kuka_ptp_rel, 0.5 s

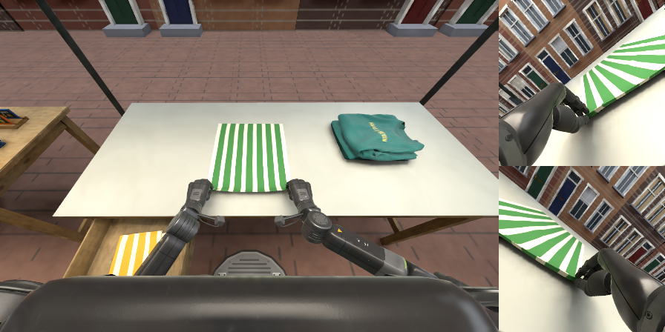R joints 2 43 -51 119 -38 -53 80, 390 -166 829, 50 4 -87, 86 6 50, 0, tips 16 42 124, 21 55 126, 3 49 125, -13 49 122, -29 52 109. L joints -17 21 -21 119 -28 -36 44, 389 164 829, 50 -4 -87, -86 6 -50, 0, tips 14 -37 125, 21 -52 126, 4 -52 127, -13 -50 122, -28 -52 110. Torso joints 363. Base. Head 0 54. Camera 64 0 1445, 59 0 -81, 0 -100 0

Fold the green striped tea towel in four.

R: GRIP(33.1)
R: SET_thumb({thumb_x -1.6, thumb_y -30.7, thumb_z 6.4})
R: SET_index({index_x -0.3, index_y 21.3, index_z 1.6})
R: SET_middle({middle_x 0.6, middle_y 19.2, middle_z 0.7})
R: SET_ring({ring_x 0.9, ring_y 15.7, ring_z -1.4})
R: SET_little({little_x 1.5, little_y 14.4, little_z -1.0})
L: GRIP(33.5)
L: SET_thumb({thumb_x -1.6, thumb_y 28.6, thumb_z 6.5})
L: SET_index({index_x -0.1, index_y -23.5, index_z 1.4})
L: SET_middle({middle_x -0.2, middle_y -20.5, middle_z 1.9})
L: SET_ring({ring_x 1.0, ring_y -13.8, ring_z -1.0})
L: SET_little({little_x 1.5, little_y -14.1, little_z -0.5})
